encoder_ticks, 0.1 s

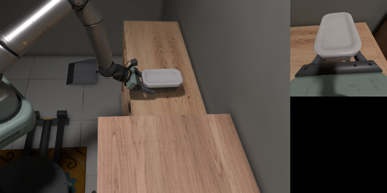R joints 4 58 -8 111 -150 47 1, 633 -197 730, 69 -52 -50, -60 -80 0, 83. Torso joints 469. Base. Camera -122 -788 1662, 54 43 -73, 69 -72 8
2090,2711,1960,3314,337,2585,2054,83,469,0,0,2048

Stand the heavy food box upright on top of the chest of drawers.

2088,2709,1959,3316,337,2590,2054,73,469,0,0,2048
